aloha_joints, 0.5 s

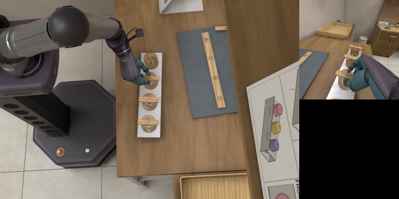R joints 18 53 38 123 77 -72 24, 480 -35 884, 52 -5 -85, -10 -100 0, 9, tips 15 29 124, 15 64 125, 7 43 73, -10 40 64, -21 39 58. Torso joints 726. Base. Camera 557 -516 2010, -6 33 -94, 100 -5 -8
[0.318, 0.920, 0.665, 2.147, 1.340, -1.256, 0.412, 0.10, 0.015, 0.029, 0.124, 0.015, 0.064, 0.125, 0.007, 0.043, 0.073, -0.010, 0.040, 0.064, -0.021, 0.039, 0.058, 0.726, 0.000, 0.000, 0.000]

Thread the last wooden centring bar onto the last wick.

[0.348, 0.823, 0.736, 2.112, 1.390, -1.221, 0.238, 0.56, 0.015, -0.003, 0.124, 0.015, 0.097, 0.125, 0.006, 0.043, 0.073, -0.010, 0.040, 0.065, -0.021, 0.039, 0.059, 0.727, 0.000, 0.000, 0.000]
